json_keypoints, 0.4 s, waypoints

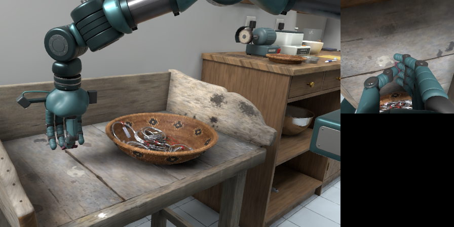R 590 550 70, 12 -2 -99, 98 -15 13, 0, tips 0 -7 141, 35 0 144, 12 7 146, -12 6 146, -35 3 144. Camera -104 849 384, 70 -65 -30, -66 -75 6
{"arm": {"points": [575.4, 553.4, 188.6, 580.5, 552.0, 68.3, 600.1, 548.9, 70.8], "thumb": [0.0, -6.8, 141.2], "index": [34.5, 0.4, 144.1], "middle": [11.5, 7.0, 146.1], "ring": [-11.5, 6.1, 146.1], "little": [-34.5, 2.9, 144.0]}}

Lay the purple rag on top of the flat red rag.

{"arm": {"points": [585.6, 541.4, 191.4, 592.3, 540.3, 71.2, 611.9, 537.4, 74.0], "thumb": [0.0, 0.3, 137.4], "index": [34.5, 1.1, 144.1], "middle": [11.5, 1.6, 143.3], "ring": [-11.5, 0.1, 144.0], "little": [-34.5, 3.6, 144.1]}}
